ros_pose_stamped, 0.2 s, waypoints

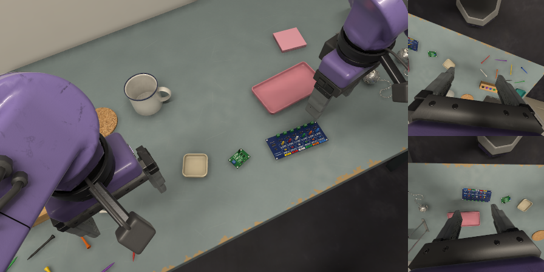R 465 -330 1007, 5 0 -100, -3 100 0, 67. L 486 57 1070, 0 0 -100, 0 100 0, 94. Camera 322 0 1448, 43 -21 -88, -56 -82 -8
right_pose: {position: {x: 0.4648, y: -0.3299, z: 1.0074}, orientation: {x: -0.017, y: 1.000, z: 0.000, w: 0.024}}
right_gripper: {position: 0.0670}
left_pose: {position: {x: 0.4863, y: 0.0566, z: 1.0697}, orientation: {x: 0.000, y: 1.000, z: 0.000, w: 0.001}}
left_gripper: {position: 0.0940}

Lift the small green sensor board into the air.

right_pose: {position: {x: 0.4771, y: -0.2932, z: 0.9752}, orientation: {x: -0.030, y: 0.999, z: 0.004, w: 0.045}}
left_pose: {position: {x: 0.4860, y: 0.0566, z: 1.0698}, orientation: {x: 0.000, y: 1.000, z: 0.000, w: 0.001}}
